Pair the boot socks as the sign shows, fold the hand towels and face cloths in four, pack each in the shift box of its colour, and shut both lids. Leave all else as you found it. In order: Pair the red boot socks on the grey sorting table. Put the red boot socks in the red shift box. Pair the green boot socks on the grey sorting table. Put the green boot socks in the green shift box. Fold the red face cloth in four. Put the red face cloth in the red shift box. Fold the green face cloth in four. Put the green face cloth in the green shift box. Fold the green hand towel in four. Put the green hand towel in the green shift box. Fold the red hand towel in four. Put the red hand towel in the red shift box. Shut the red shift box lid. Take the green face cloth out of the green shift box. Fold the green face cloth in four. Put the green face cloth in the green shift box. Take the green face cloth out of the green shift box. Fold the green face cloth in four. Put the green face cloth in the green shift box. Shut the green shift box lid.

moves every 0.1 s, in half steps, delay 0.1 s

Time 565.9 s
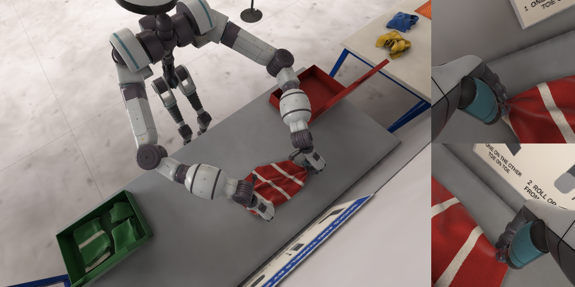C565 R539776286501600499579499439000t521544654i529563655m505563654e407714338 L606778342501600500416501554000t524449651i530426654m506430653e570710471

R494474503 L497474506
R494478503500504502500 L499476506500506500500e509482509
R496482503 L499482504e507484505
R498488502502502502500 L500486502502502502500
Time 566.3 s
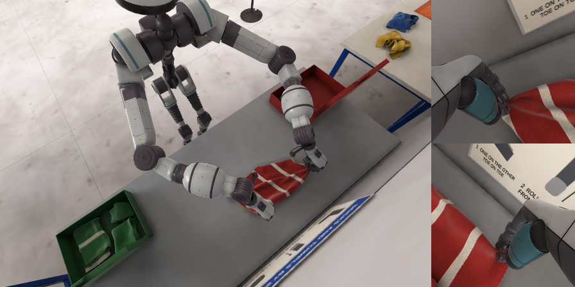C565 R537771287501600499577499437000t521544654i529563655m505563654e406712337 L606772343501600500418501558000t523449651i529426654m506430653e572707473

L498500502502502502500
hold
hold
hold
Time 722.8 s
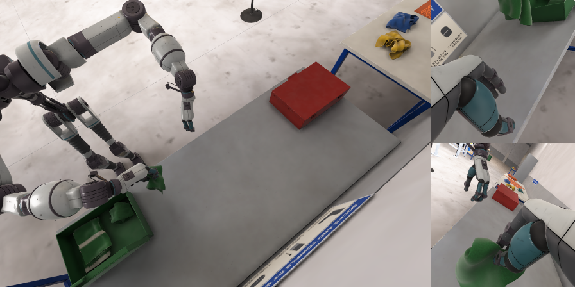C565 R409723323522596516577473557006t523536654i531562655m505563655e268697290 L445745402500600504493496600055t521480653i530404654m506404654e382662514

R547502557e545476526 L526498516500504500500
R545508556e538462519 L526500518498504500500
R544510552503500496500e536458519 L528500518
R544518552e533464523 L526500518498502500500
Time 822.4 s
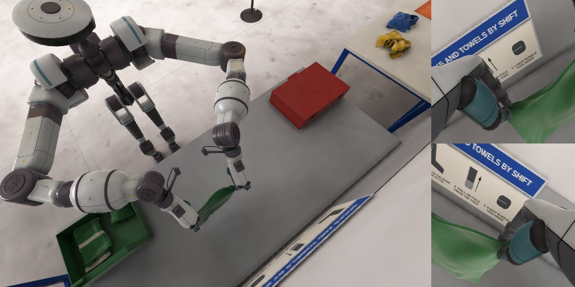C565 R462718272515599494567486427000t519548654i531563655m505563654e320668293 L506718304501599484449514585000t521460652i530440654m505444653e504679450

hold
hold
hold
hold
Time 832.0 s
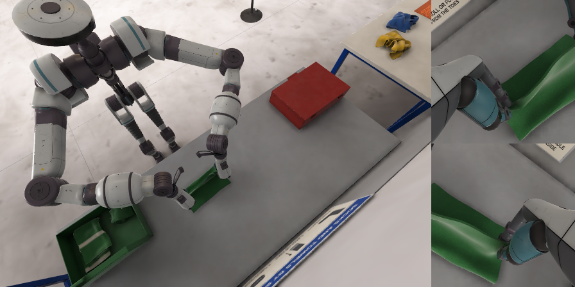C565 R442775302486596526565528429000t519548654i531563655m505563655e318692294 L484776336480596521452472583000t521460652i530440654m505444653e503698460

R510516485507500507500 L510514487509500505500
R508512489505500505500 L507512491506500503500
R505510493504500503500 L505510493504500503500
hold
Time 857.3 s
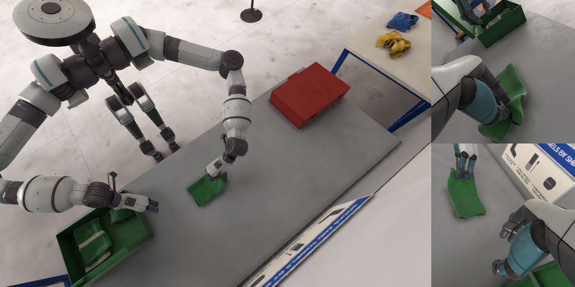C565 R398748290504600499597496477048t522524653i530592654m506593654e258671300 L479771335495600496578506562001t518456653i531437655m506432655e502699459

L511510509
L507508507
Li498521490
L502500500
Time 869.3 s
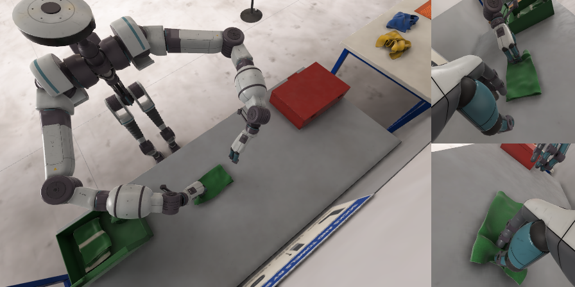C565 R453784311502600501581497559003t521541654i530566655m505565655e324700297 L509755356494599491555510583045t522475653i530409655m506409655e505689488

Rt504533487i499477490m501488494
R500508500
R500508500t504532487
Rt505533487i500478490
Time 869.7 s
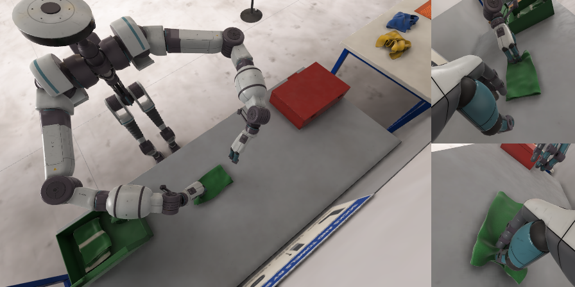C565 R453784312502600501581497559001t520543653i527564655m505563654e324700297 L509754356494599491555510583045t522475653i530409655m506409655e505689488

Rm501489495
hold
Rm502489495
R498502500t503534486i497478490
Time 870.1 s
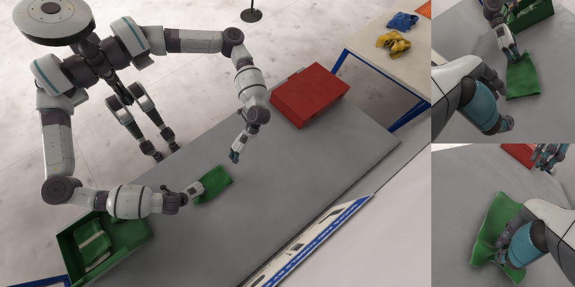C565 R453784311502600501581497559000t522542654i532563655m504562654e324700297 L509755356494599491555510583045t522475653i530409655m506409655e505689488

R500492500
R500478500502500500500
R502462498
R504454501502500498500
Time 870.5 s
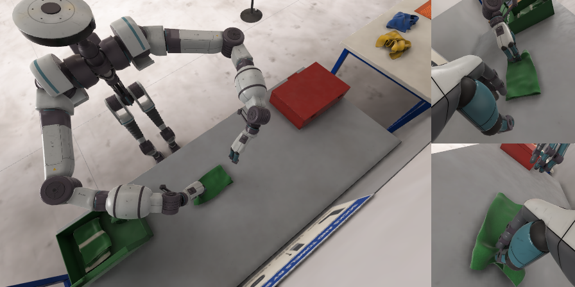C565 R453781311502600502581497559000t521542654i529563655m507562654e324698297 L509755356494599491555510583045t522475653i530409655m506409655e505689488

R504452503e497474494
R503454504e497474494
R506452503502500498500e499476496
R505454505e499480496
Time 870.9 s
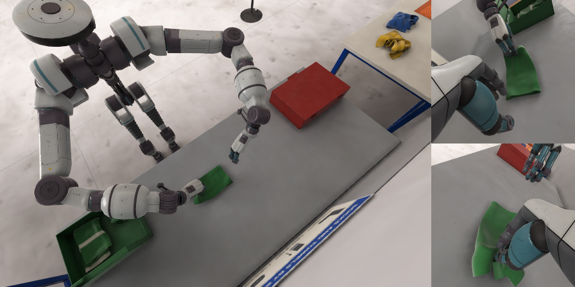C565 R454770312503600502580496559000t521542653i529563655m507562654e323693296 L509754356494599491555510583045t522475653i530409655m506409655e505689488

R507452505e501478496
R509454507502498498500e503480496
R509452505
R509454505502500498500
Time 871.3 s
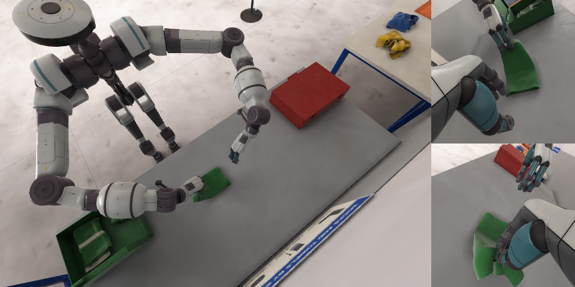C565 R455760313505600504580494560000t521542653i529563655m507562654e323689295 L509754356494599491555510583045t522475653i530409655m506409655e505689488

R509454505
R509454507
R509454509502500498500
R511454508e504476499
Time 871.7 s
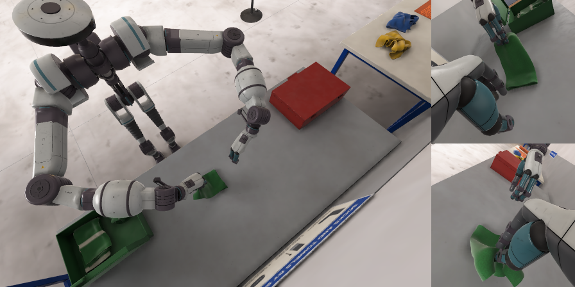C565 R458749315506600505580492559000t521542653i529563655m507562654e324685294 L509755356494599491555510583045t522475653i530409655m506409655e505689488

R511454506e504472499
R513454508500500498500e508476499
R511458509e506482499
R511454508502500498500e508480499
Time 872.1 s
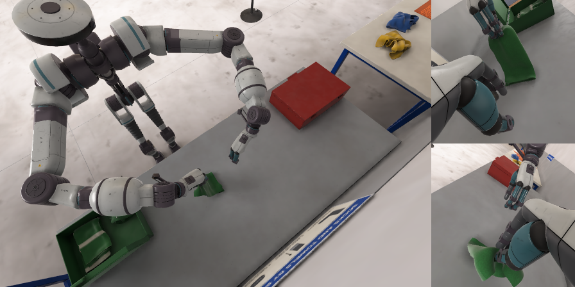C565 R460741316507600505580491559000t521542653i529563655m507562654e325680294 L509755356494599491555510583045t522475653i530409655m506409655e505689488

R513454508
R513458510
R511462509500500498500
R509468507
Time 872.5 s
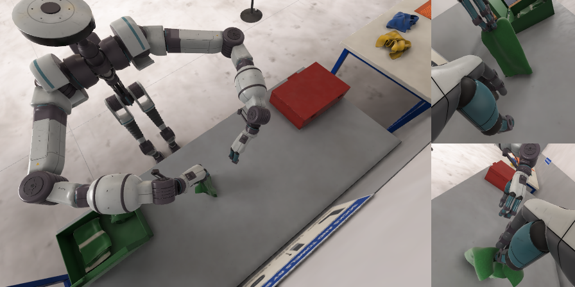C565 R462731318508600506580490559000t521542653i529563655m507562654e327676294 L509755356494599491555510583045t522475653i530409655m506409655e505689488

R507478505
R506486503
hold
hold
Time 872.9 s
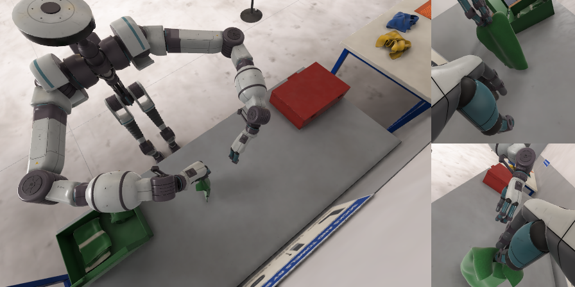C565 R464727319508599506580490559000t521542653i529563655m507562654e328675294 L509755356494599491555510583045t522475653i530409655m506409655e505689488

hold
hold
hold
hold
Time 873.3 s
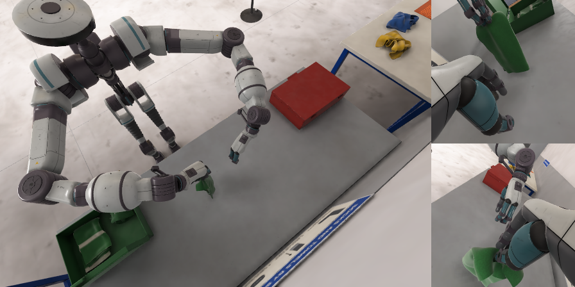C565 R464727319508599506580490559000t521542653i529563655m507562654e328675294 L509755356494599491555510583045t522475653i530409655m506409655e505689488

hold
hold
hold
hold
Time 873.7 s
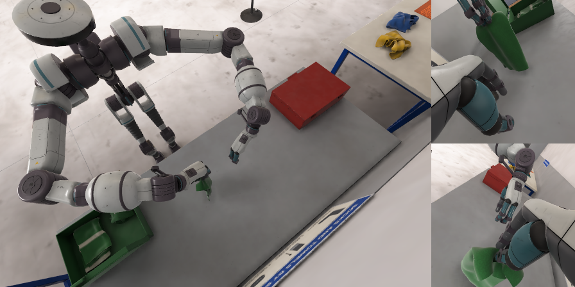C565 R464727319508599506580490559000t521542653i529563655m507562654e328675294 L509755356494599491555510583045t522475653i530409655m506409655e505689488

hold
hold
hold
hold
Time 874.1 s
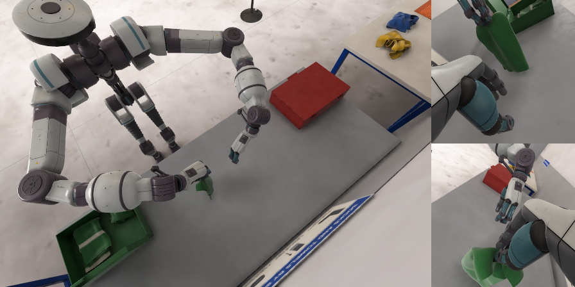C565 R464727319508599506580490559000t521542653i529563655m507562654e328675294 L509755356494599491555510583045t522475653i530409655m506409655e505689488

hold
hold
hold
hold
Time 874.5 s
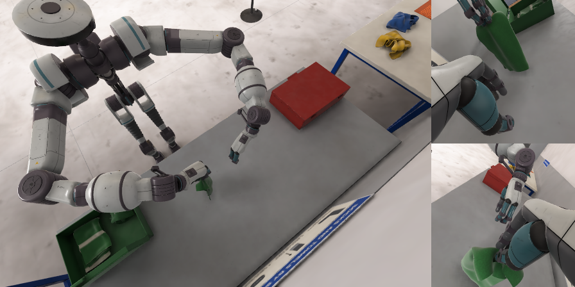C565 R464727319508599506580490559000t521542653i529563655m507562654e328675294 L509755356494599491555510583045t522475653i530409655m506409655e505689488

hold
hold
hold
hold
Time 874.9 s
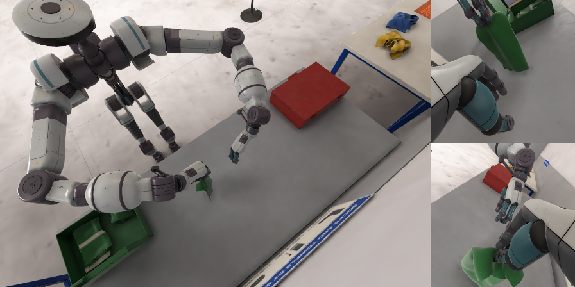C565 R464727319508599506580490559000t521542653i529563655m507562654e328675294 L509755356494599491555510583045t522475653i530409655m506409655e505689488

hold
hold
hold
hold
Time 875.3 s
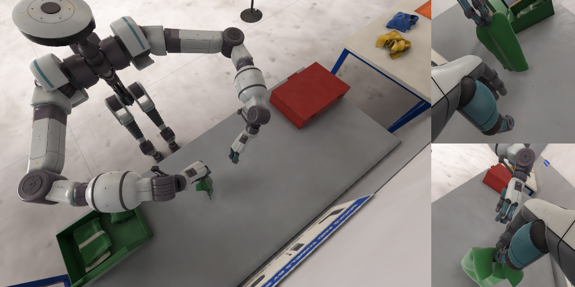C565 R464727319508599506580490559000t521542653i529563655m507562654e328675294 L509755356494599491555510583045t522475653i530409655m506409655e505689488

hold
hold
hold
hold
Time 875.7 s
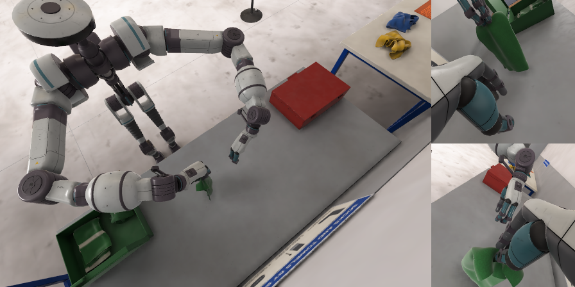C565 R464727319508599506580490559000t521542653i529563655m507562654e328675294 L509755356494599491555510583045t522475653i530409655m506409655e505689488

hold
hold
hold
hold
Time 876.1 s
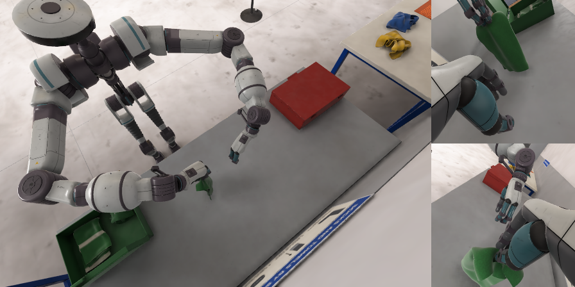C565 R464727319508599506580490559000t521542653i529563655m507562654e328675294 L509755356494599491555510583045t522475653i530409655m506409655e505689488

hold
hold
hold
hold
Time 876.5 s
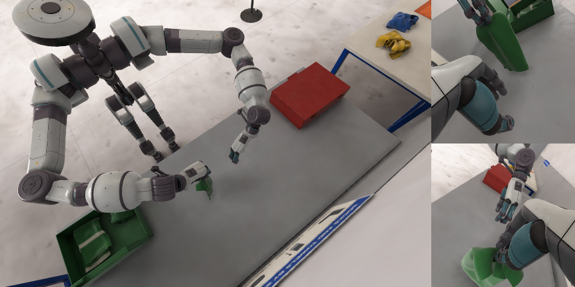C565 R464727319508599506580490559000t521542653i529563655m507562654e328675294 L509755356494599491555510583045t522475653i530409655m506409655e505689488

hold
R498496502500494500500 L500498500
R498492502500490500500 L498496502498502502500
R498490502500484500500e512498502 L498494502
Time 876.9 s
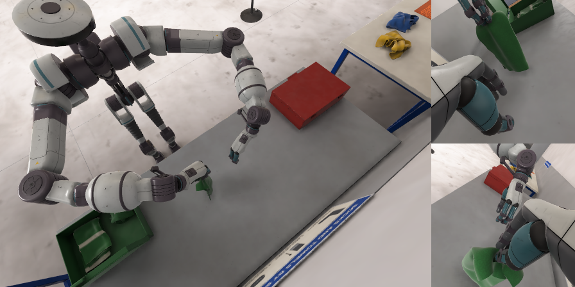C565 R464726319508599507578490562000t521542653i529563655m507562654e329675294 L508754356494599491555511582045t522475653i530409655m506409655e505689488

R496488503500480500500e518498502 L498492502498504502500
R494488503500478500500e518502504 L498490502496504503500
R494486501500478500500e522500505 L498490502
R496488503500478502500 L497494504498502502500
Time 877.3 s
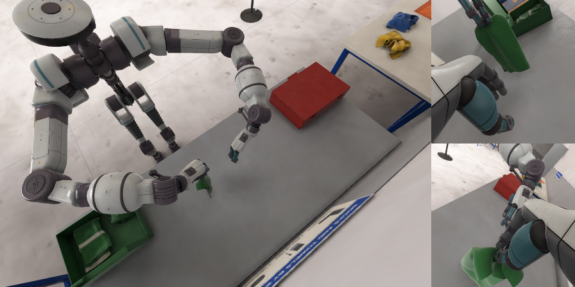C565 R462723320507599508567489574000t521542653i528563655m507561654e332675295 L508752356492599488557514581045t522475653i530409655m506409655e505689489

R496488503500478502500 L496494503498504502500
R496486503500476500500 L498492502497504504500
R496490501498478500500 L498494502497504504500
R496490503500478502500 L498494502496504503500
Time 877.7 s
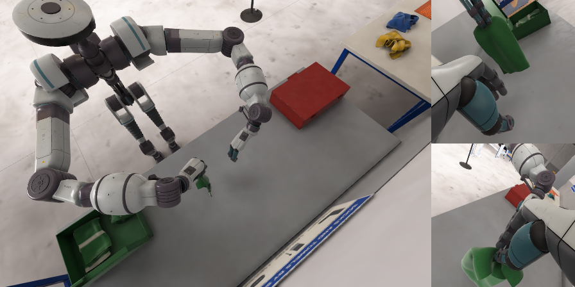C565 R461720320506600508552490585000t522543653i528564655m507561654e336676296 L507751357490599486559517579045t522475653i530409655m506409655e505690490

R496488503500478502500 L497492504
R496488503500478502500 L497492504498502502500
R496488503498478502500e523488507 L498492502498504502500
R494488503498478500500e523488507 L498492502497504504500
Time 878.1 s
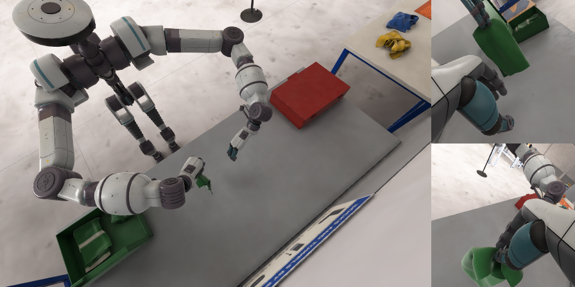C565 R460718321504600509539491592000t522543653i528564655m507561654e341675298 L507749357488598485560519577045t522475653i530409655m506409655e504690490

R494488501500478500500e523490507 L498494502496502503500
R496490503500476502500 L498494502496502503500
R496492503500478502500 L497494504497504504500
R496488503498478500500 L500490502
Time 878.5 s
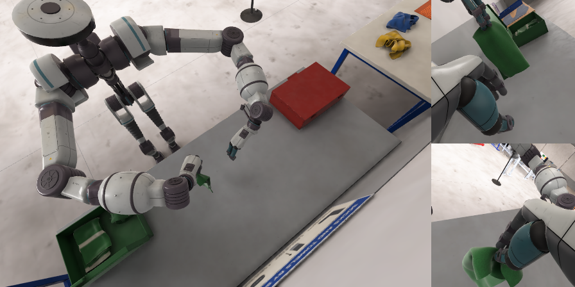C565 R459716322502600509523491597000t522543653i528564655m507561653e346674299 L506747357485597482562523575045t522475653i530409655m506409655e504690491

R496488501498478500500 L498492502498502502500
R496490503500478502500 L496494501496502503500
R494490503500478502500 L497494504496504503500
R496490503498476500500 L499494504497504504500
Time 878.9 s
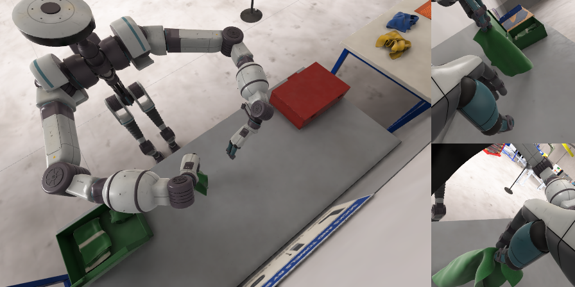C565 R458714322501600509507491599000t523543653i528564655m507560653e350673301 L505746358483597480563526573045t522475653i530409655m506409655e504691492

R496490503498476500500e523486509 L500494502497502504500
R496490503500478502500e523484511 L498494502496502503500
R496490503500478502500i500477490 L496494501496504503500
R496490503498478500500 L498492502
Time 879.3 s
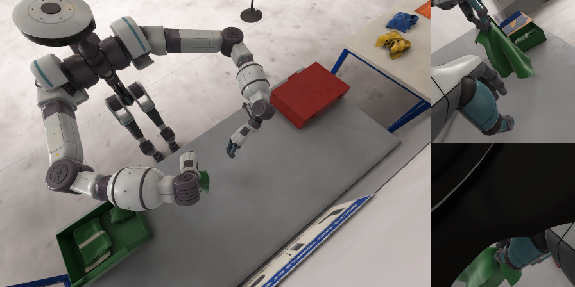C565 R456711323500600509490491599000t523543653i529564655m507560653e355670303 L505744358480596478564530571045t522475653i530409655m506409655e504691492

R496492503498478500500 L498494502497502504500
R496490503498478502500t502534486i499477489 L498494502496502503500
R496490503498478502500 L498494502496504503500
R496492503500480500500 L498496502
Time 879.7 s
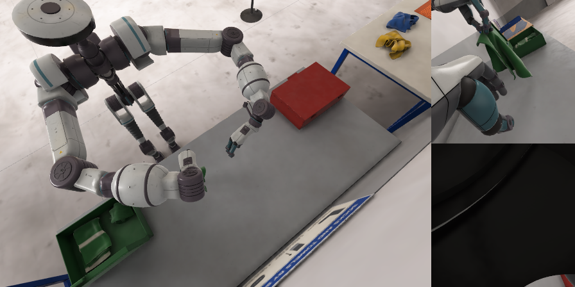C565 R455709323499600507474493596000t524543653i530563655m507560653e359669305 L504743358478595476564533569045t522475653i530409655m506409655e504692493

R496494503500482500500e513488508 L498496500498502502500
R496496501498486502500 L498496500
R498496502498492502500e507482505 L500496502
R500500502500496500500 L500500502500500502500
